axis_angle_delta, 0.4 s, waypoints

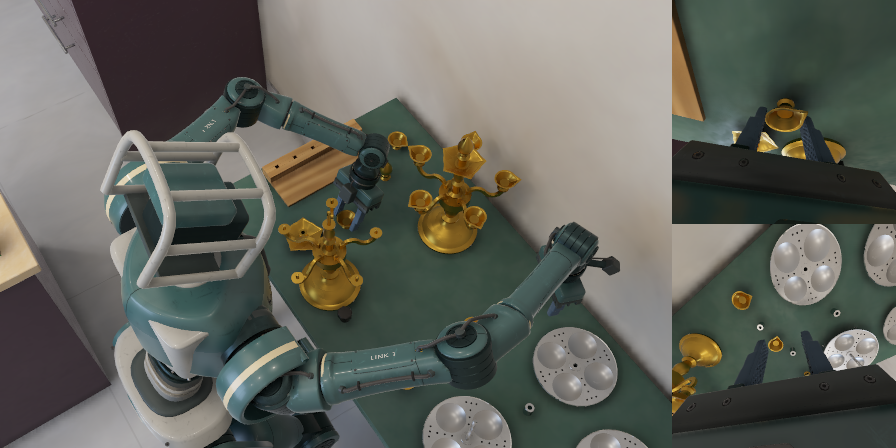R 598 -324 986, -1 -1 -100, -37 -93 1, 46. L 444 143 792, -37 -5 -93, 12 -99 1, 46. Base. Camera -124 -665 2403, 29 43 -86, 83 -56 0

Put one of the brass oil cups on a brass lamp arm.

right position: 0.0 0.0 0.0
left position: -0.9 2.2 10.4; rotation: 0.01 0.02 1.00 27.1; gripper: 4.4
base: 0.0 0.0 0.0
